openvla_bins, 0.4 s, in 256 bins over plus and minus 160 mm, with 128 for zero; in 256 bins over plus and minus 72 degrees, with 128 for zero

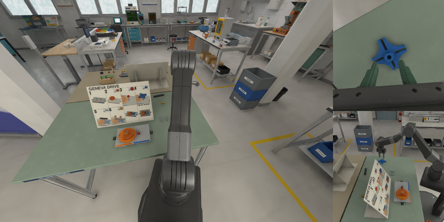R 155 -117 970, 0 72 70, -15 69 -71, 44. Base. Camera 675, 0 -71 -70

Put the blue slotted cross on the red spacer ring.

128 140 139 128 128 128 101 128 128 128
